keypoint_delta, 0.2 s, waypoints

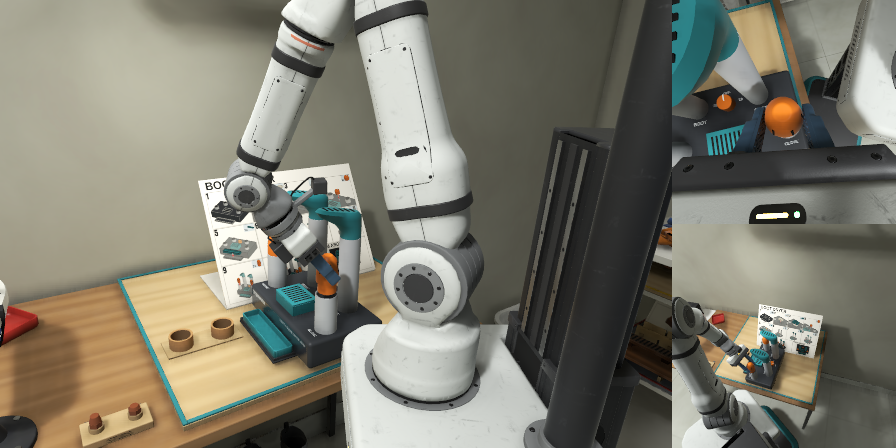R -3 381 776, 57 78 24, 39 0 -92, 40. Base. Camera 574, 1 35 94, 100 -3 0

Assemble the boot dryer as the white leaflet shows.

R500505500504501489496500507 B500500500
